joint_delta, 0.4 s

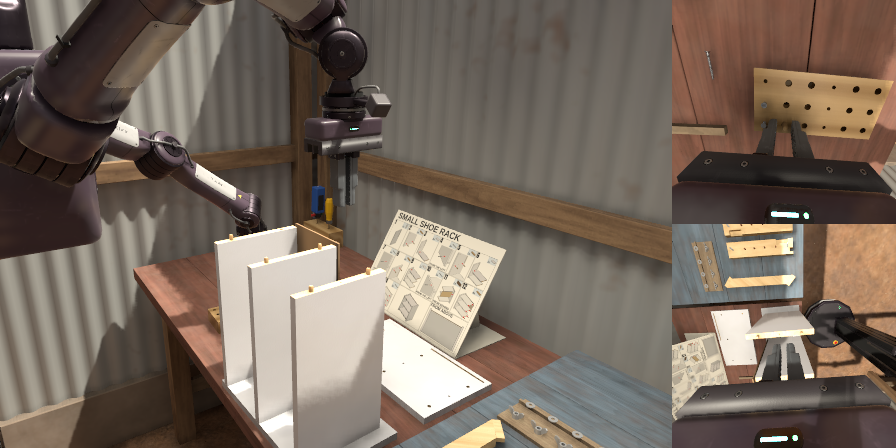R joints 150 46 -137 110 -79 35 -131, 450 -272 512, 1 -1 -100, -100 -3 -1, 7. L joints 66 18 -137 23 -39 33 -151, 580 363 53, 0 0 -100, -100 5 0, 20. Torso joints 872. Base. Camera 21 -875 711, 54 78 -31, 82 -57 1

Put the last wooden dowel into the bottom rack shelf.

R500500500500500500500501 L495495493490505507504480 B500500500
